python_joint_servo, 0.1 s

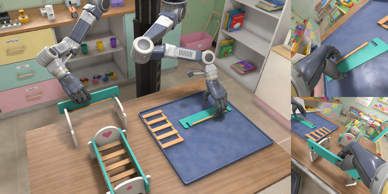R joints 16 56 -38 62 73 -84 -30, 566 -31 925, -24 26 -94, 51 85 10, 4, tips 15 36 124, 21 57 126, 4 54 125, -13 50 122, -28 52 109. L joints -7 74 113 114 -28 -65 -77, 323 496 833, 0 0 -100, -66 -75 0, 70, tips 15 -4 125, 21 -89 125, 4 -89 125, -12 -90 122, -27 -90 109. Torso joints 556. Base. Camera 1225 517 1609, -71 -29 -64, -37 93 -1
right.servo_j([0.286, 0.973, -0.671, 1.089, 1.271, -1.459, -0.520])
right.gripper.move(0.004)
right.move_thumb(0.015, 0.036, 0.124)
right.move_index(0.021, 0.057, 0.126)
right.move_middle(0.004, 0.054, 0.125)
right.move_ring(-0.013, 0.050, 0.122)
right.move_little(-0.028, 0.052, 0.109)
left.servo_j([-0.119, 1.284, 1.964, 1.988, -0.489, -1.132, -1.349])
left.gripper.move(0.070)
left.move_thumb(0.015, -0.004, 0.125)
left.move_index(0.021, -0.089, 0.125)
left.move_middle(0.004, -0.089, 0.125)
left.move_ring(-0.012, -0.090, 0.122)
left.move_little(-0.027, -0.090, 0.109)
torso.move(0.556)
base.move(0.000, 0.000, 0.000)

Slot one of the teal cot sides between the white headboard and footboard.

right.servo_j([0.285, 0.955, -0.673, 1.076, 1.264, -1.443, -0.543])
right.gripper.move(0.000)
right.move_thumb(0.012, 0.052, 0.118)
right.move_index(0.020, 0.048, 0.122)
right.move_middle(0.004, 0.048, 0.122)
right.move_ring(-0.012, 0.048, 0.121)
left.gripper.move(0.071)
left.move_index(0.021, -0.090, 0.125)
left.move_middle(0.004, -0.090, 0.125)
left.move_little(-0.027, -0.091, 0.109)
